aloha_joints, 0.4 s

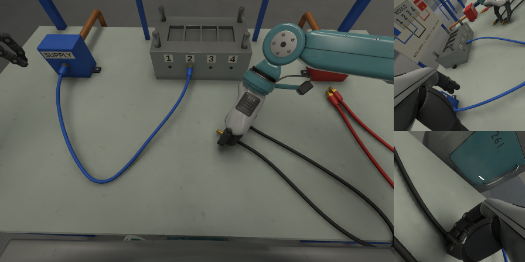R joints 94 36 -94 104 120 -70 -93, 396 -75 18, 9 17 -98, -86 52 1, 11, tips 14 32 124, 23 58 126, 6 59 124. L joints 39 69 5 101 97 -96 -31, 449 420 165, 0 0 -100, -65 76 0, 96, tips 15 12 123, 21 -104 125, 4 -107 125. Torso joints 232. Base. Head 1 59. Camera 167 1 420, 52 1 -86, 2 -100 0
[0.689, 1.202, 0.092, 1.759, 1.701, -1.676, -0.540, 1.00, 0.015, 0.012, 0.123, 0.021, -0.104, 0.125, 0.004, -0.107, 0.125, 1.643, 0.629, -1.639, 1.814, 2.094, -1.228, -1.619, 0.11, 0.014, 0.032, 0.124, 0.023, 0.058, 0.126, 0.006, 0.059, 0.124, 0.232, 0.000, 0.000, 0.000, 0.020, 1.030]

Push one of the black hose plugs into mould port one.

[0.695, 1.203, 0.090, 1.759, 1.703, -1.678, -0.539, 1.00, 0.015, 0.012, 0.123, 0.021, -0.106, 0.124, 0.004, -0.107, 0.125, 1.759, 0.587, -1.586, 1.776, 2.185, -1.233, -1.446, 0.01, 0.017, 0.049, 0.118, 0.022, 0.047, 0.122, 0.006, 0.053, 0.122, 0.231, 0.000, 0.000, 0.000, 0.019, 1.029]
